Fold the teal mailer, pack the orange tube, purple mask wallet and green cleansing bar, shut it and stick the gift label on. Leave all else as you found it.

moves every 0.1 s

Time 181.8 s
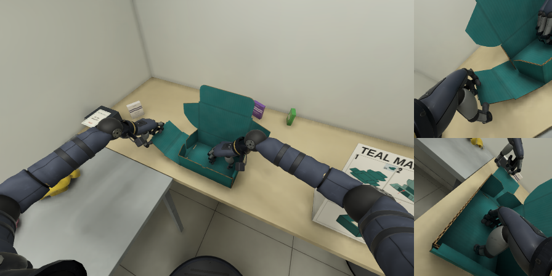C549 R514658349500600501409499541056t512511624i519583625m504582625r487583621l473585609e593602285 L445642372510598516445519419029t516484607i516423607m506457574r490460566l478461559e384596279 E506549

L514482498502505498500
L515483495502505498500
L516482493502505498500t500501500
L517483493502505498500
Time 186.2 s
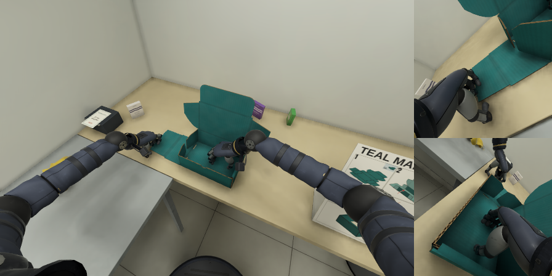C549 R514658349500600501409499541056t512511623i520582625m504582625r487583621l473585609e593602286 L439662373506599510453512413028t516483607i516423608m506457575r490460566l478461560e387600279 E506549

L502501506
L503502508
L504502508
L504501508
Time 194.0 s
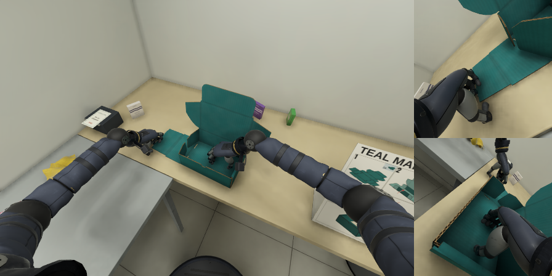C549 R514658349500600501409499541057t512510623i520583625m504582625r487583621l473585609e592602286 L439662376505599509450511414028t516483607i516423608m506457575r490460566l478461560e394608280 E506549

L502504506
L503504507t500501500
L504504508
L504504508
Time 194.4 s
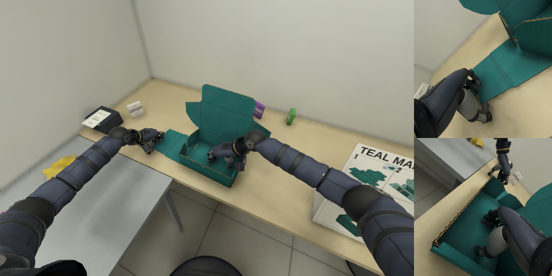C549 R514658349500600501409499541057t512510623i520583625m504582625r487583621l473585609e592602286 L440662378505599509450511414029t516483607i516423608m506457575r490460566l478461560e395608281 E506549

L503504507
L503504505
hold
L502503504501500499500t501499500
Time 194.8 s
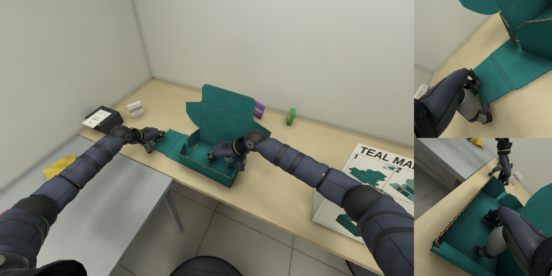C549 R514658349500600502409499541057t512510623i520583625m504582625r487583621l473585609e592602286 L441662379505599509450510414030t516485607i516423608m506457575r490460566l478461560e396608283 E506549

L502501504502500499500
L502499503503500499500t501498500
L503498503503500499500
L503497504503500499500t500498499
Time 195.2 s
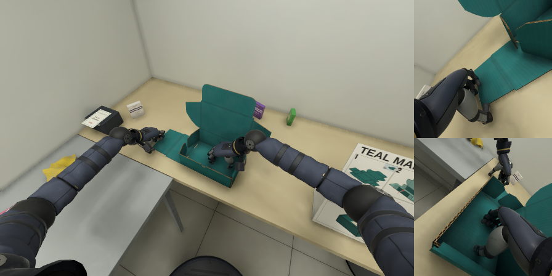C549 R514658349500600501409499541057t512510623i520582625m504582625r487583621l473585609e593602286 L441662379506599512450513415030t516485608i516423608m506457575r490460566l478461560e395608281 E506549

L503497504503500499500t500497499
Lt500497498
Lt500497498
L502500504t500497498
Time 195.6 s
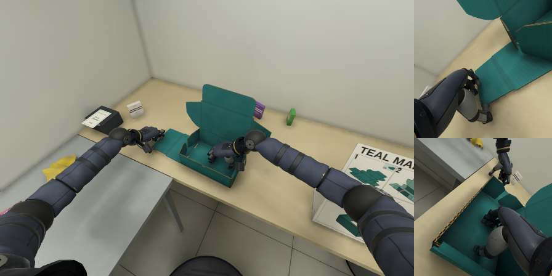C549 R514658349500600501409499541057t512510623i520582625m504582625r487583621l473585609e593602286 L441660379506599515450516415029t516484607i516423608m506457575r490460566l478461560e395608280 E506549

hold
hold
hold
L501501502501500499500
L499501499501500498500
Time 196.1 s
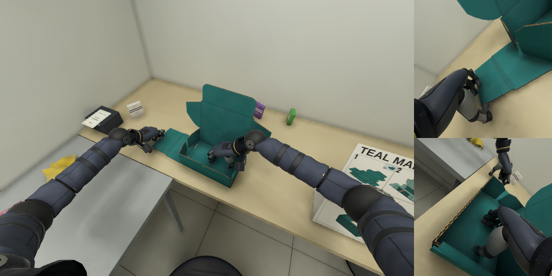C549 R514658349500600501409499541057t512510623i520583625m504582625r487583621l473585609e593602286 L441660379507598516450517415028t516483607i516423608m506457575r490460566l478461560e394608279 E506549

L497501498500500498500
L496502497500501498500
Lt500502501
L500502501
